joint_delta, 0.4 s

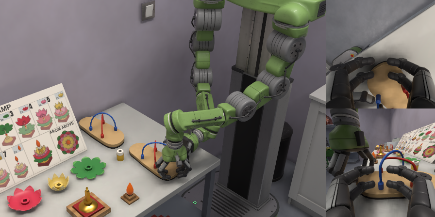R joints -48 -30 41 65 63 59 2, 513 3 58, 100 -2 0, -2 -100 -1, 23, tips 18 -20 131, 18 20 130, -18 20 130, -18 -20 131. L joints -13 12 46 43 135 127 -67, 568 81 19, -1 0 -100, 82 -57 0, 23, tips 18 20 130, 18 -20 130, -18 -21 133, -18 24 133. Torso joints 683. Base. Camera 1553 954 1133, -62 -59 -52, -70 71 3

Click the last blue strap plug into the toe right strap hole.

R390378557603518624397499t500500500i500500500m500500500r500500500 L538417655504405634370500t500500500i500500500m500502498r500495498 B500500500
